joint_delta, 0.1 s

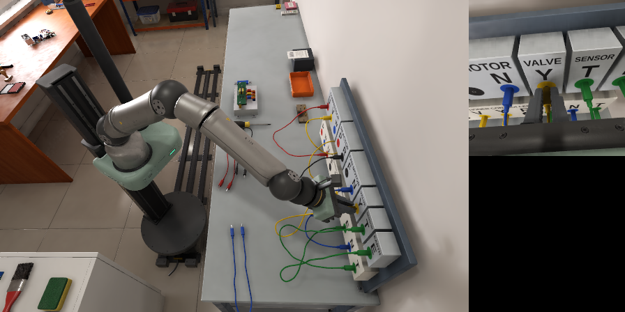R joints -11 51 -17 66 -102 -33 -82, 850 120 1040, 70 41 -58, 51 -86 0, 11. Torso joints 532. Base. Camera 809 -284 1710, -39 48 -79, 84 53 -10

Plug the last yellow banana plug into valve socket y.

R497515497475497502514489 B500500500
